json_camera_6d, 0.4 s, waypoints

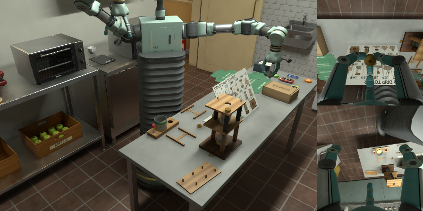R -201 -396 1449, 0 86 51, 99 -8 14, 142, tips 0 -82 147, 71 41 147, -71 41 147. L 659 -182 1598, 1 86 51, -21 50 -84, 22, tips 0 19 146, 16 -9 146, -18 -10 145. Base. Camera 1001, -1 -86 -51
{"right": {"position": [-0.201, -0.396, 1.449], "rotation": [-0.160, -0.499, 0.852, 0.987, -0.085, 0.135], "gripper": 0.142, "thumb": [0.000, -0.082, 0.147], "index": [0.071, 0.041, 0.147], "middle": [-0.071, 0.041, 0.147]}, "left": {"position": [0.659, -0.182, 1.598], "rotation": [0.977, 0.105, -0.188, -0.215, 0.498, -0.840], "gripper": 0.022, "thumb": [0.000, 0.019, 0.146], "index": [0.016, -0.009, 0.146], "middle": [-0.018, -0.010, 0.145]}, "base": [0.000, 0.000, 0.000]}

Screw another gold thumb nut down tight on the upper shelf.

{"right": {"position": [-0.205, -0.392, 1.446], "rotation": [-0.159, -0.500, 0.852, 0.987, -0.088, 0.133], "gripper": 0.142, "thumb": [0.000, -0.082, 0.147], "index": [0.071, 0.041, 0.147], "middle": [-0.071, 0.041, 0.147]}, "left": {"position": [0.656, -0.181, 1.595], "rotation": [0.976, 0.110, -0.186, -0.216, 0.497, -0.841], "gripper": 0.008, "thumb": [0.000, -0.009, 0.129], "index": [-0.017, 0.010, 0.119], "middle": [0.013, 0.009, 0.122]}, "base": [0.036, -0.054, 0.041]}
